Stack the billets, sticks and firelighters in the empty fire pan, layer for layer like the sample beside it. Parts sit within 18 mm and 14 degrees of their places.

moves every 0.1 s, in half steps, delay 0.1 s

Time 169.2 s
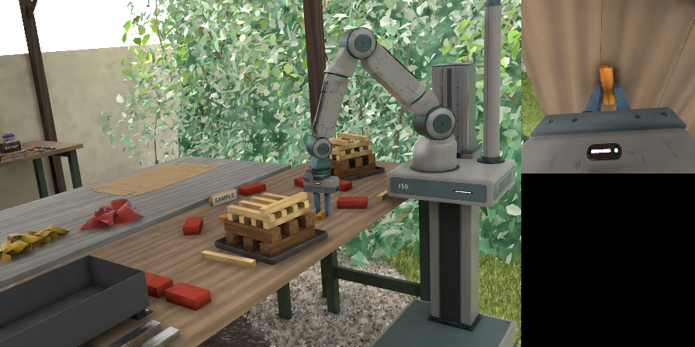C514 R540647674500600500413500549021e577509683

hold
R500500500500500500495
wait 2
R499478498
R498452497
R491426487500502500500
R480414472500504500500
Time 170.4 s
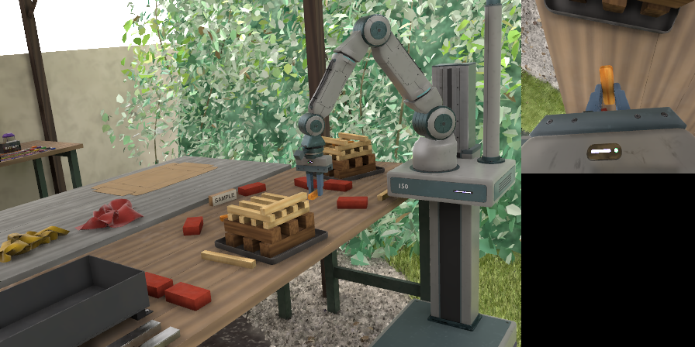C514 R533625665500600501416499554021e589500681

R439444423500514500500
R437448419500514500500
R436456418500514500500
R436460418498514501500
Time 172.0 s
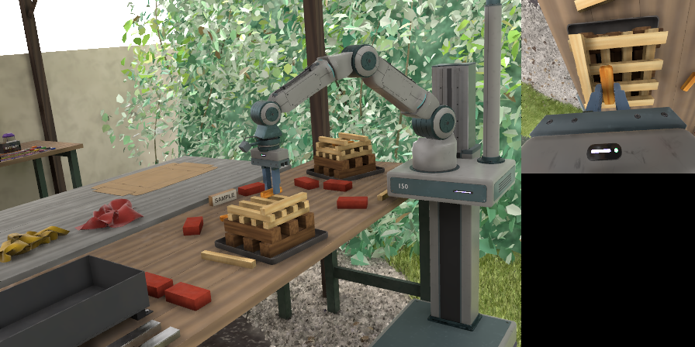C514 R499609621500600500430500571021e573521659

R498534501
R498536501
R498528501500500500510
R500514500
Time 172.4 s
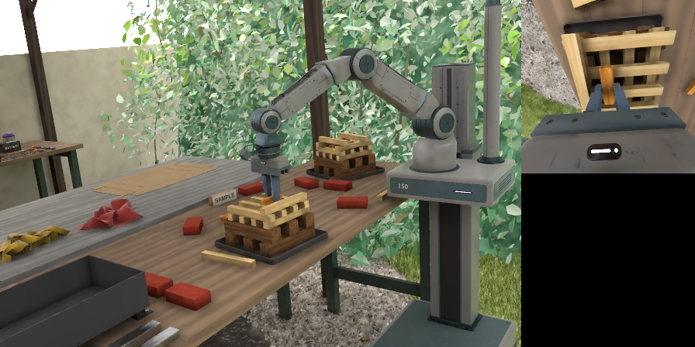C514 R498615621500600500430500571022e571523658

hold
hold
hold
hold
R501478502
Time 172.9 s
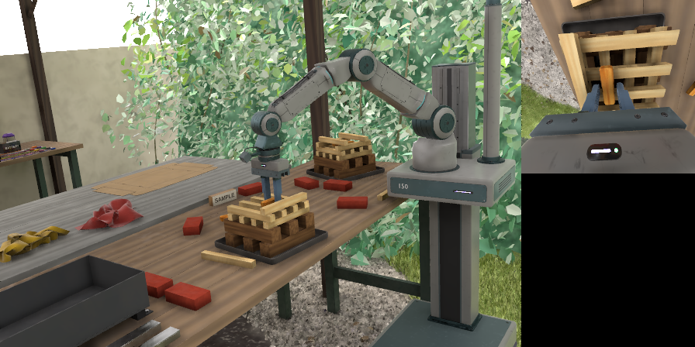C514 R498617621500600500430500571031e571524658

R503456508500500500515
R510442531500498500500
R520446558500494500500
R531468582500488500500
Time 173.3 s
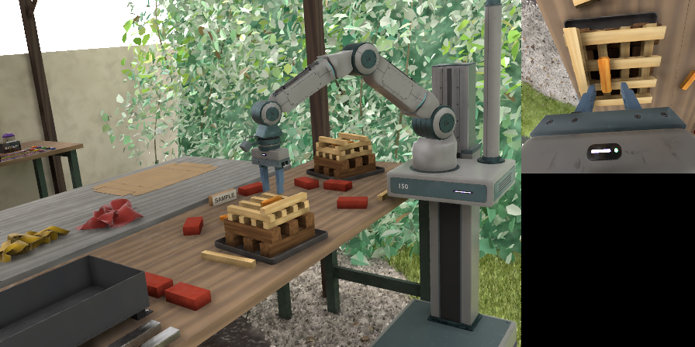C514 R500608625500600500429500570046e573520660

R535494596500482500500
R536514601502480499500
R534520597502480499500
R532520587500484500500
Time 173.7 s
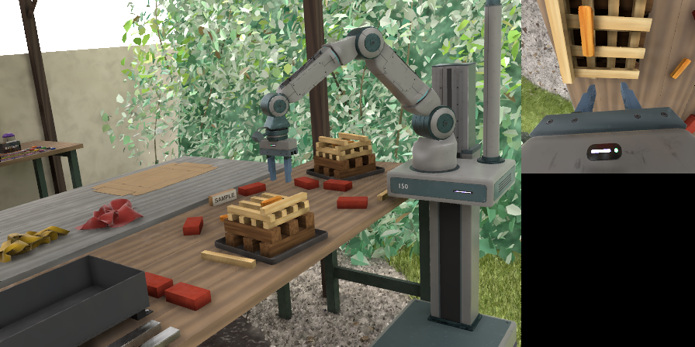C514 R507607645500600501420500561046e580509671

R527514573500488500500
R521508555
R516504540
R508502521
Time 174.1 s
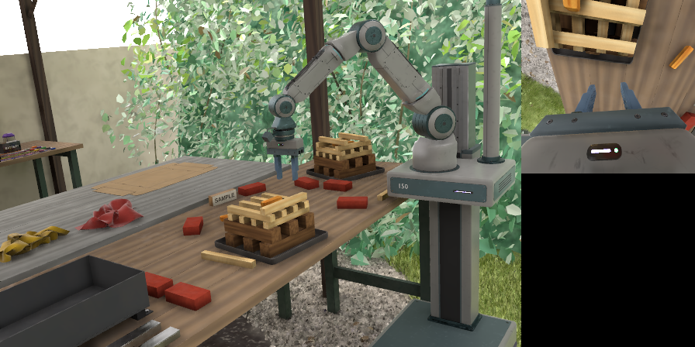C514 R512610659500600501416500555046e583504679

R503500508500498500500
hold
hold
B501500500
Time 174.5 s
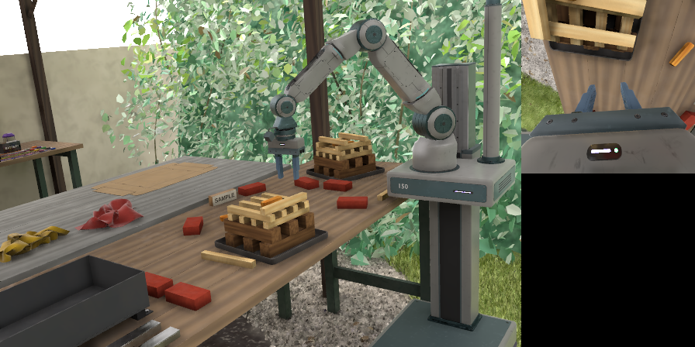C514 R513610661500600501416500554046e584503680

B506500498
B515500496
B527500492
B539500488
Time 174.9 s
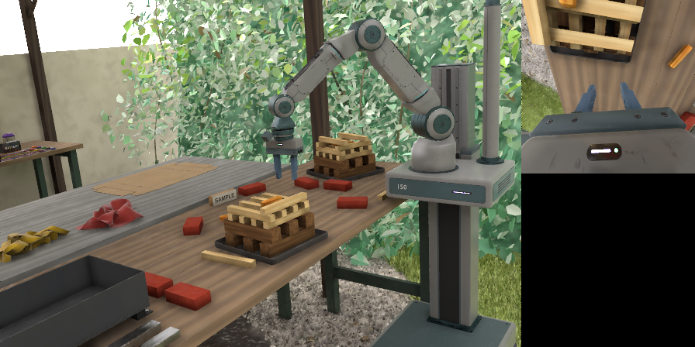C514 R510610659500600500416500554046e582503679

B548499485
B556499482
B562499482
B566499482
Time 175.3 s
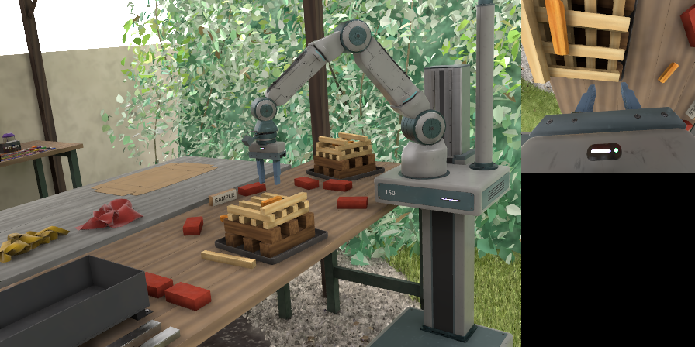C514 R495610649500600501419500558046e569503667

B568499480
B568499479
B566499480
B563499482
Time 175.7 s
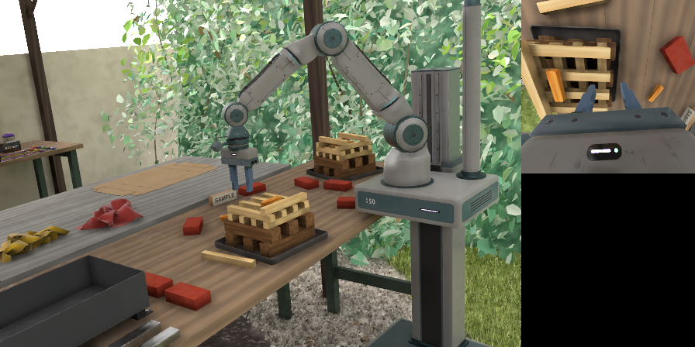C514 R473610636500600501422500563046e549503649

B557499483
B550499485
B540499488
B530499492
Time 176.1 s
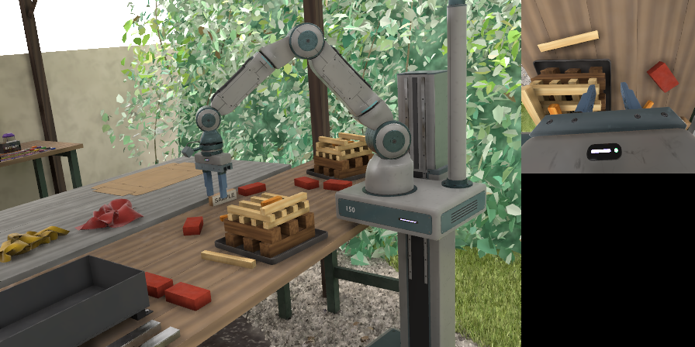C514 R455610627500600501425500567046e531503636

B519500496
hold
hold
hold
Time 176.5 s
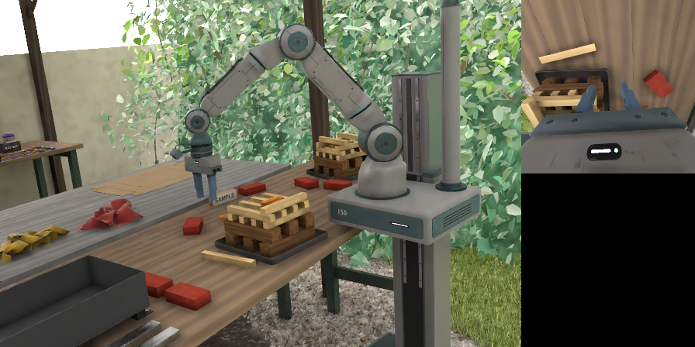C514 R450610624500600501426500567046e524503631

hold
hold
hold
hold
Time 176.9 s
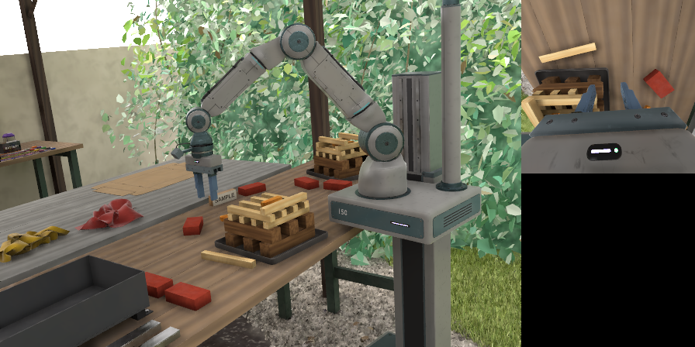C514 R451610624500600501426500567046e524503631

B499500496
B498500485
B495500468
R499500503 B493500451
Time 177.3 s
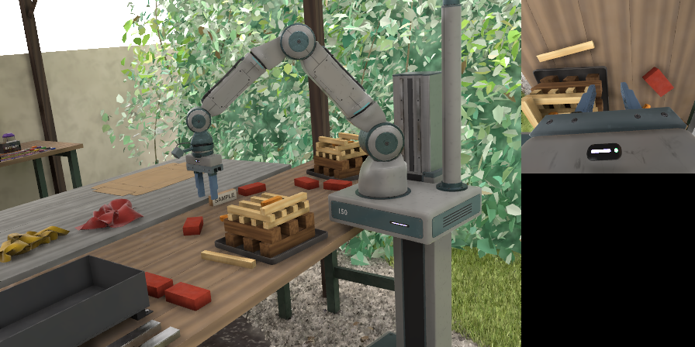C514 R451610628500600501428500569046e524503632

R500500504 B490501438
B489501431
R501500502 B489501427
B489501428
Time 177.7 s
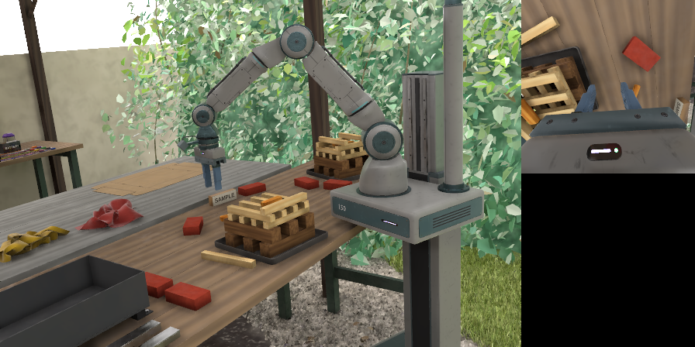C514 R453610657500600501441500581046e526503646

R500500500 B489501432
B491501441
B493500454
R498500497 B495500469
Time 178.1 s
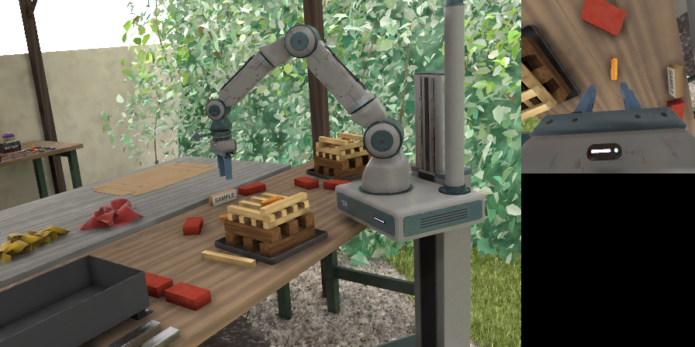C514 R462610686500600500458500591046e531503662

B497500486
R500500496
R498500497
hold
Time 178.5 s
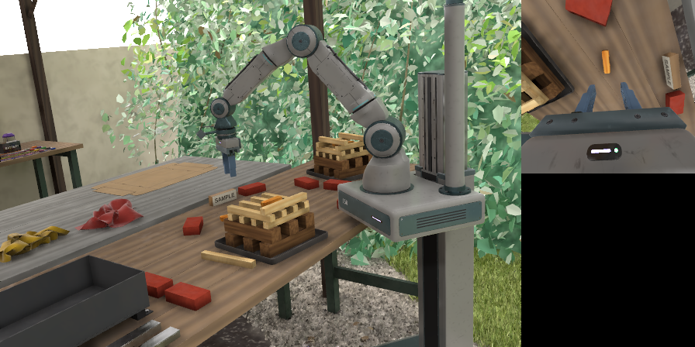C514 R464610691500600500461500592046e533503666

hold
hold
R496524498
R492550495
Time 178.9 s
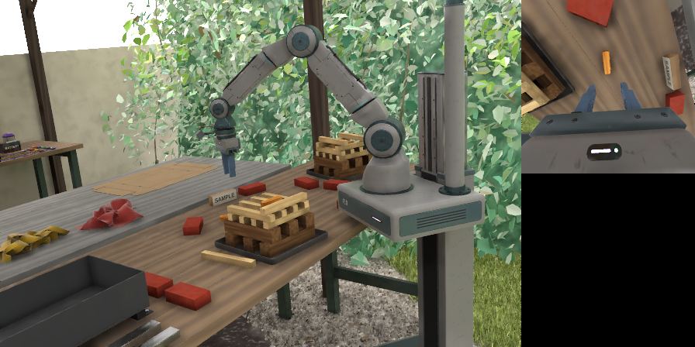C514 R464610691500600501461500592046e533503666

R488576493500498500500
R487590491
R490600492500498500500
R492598495
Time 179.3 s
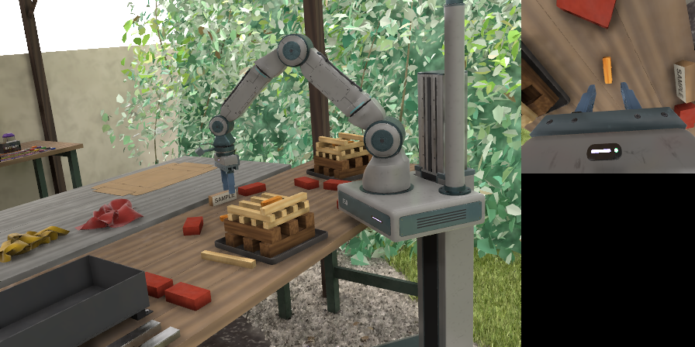C514 R461627689501600500460500592046e526509668

R496586498
R499572498
R500552500
R500536500
